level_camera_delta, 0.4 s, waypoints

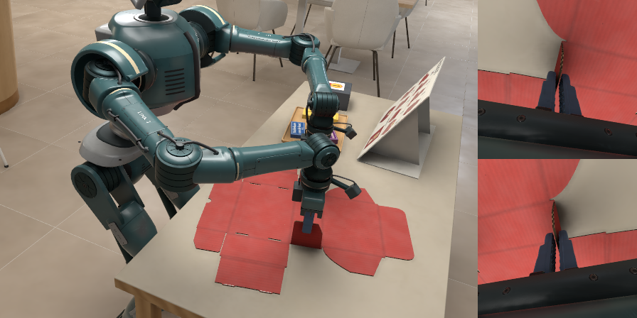R 207 682 831, 1 100 4, -17 4 -98, 7. L 247 683 1057, -1 100 -4, -17 -4 -98, 8. Base. Camera 746, 4 52 85, 100 -7 0

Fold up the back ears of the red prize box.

R500509498497500501493 L500508502504500499492 B500500500
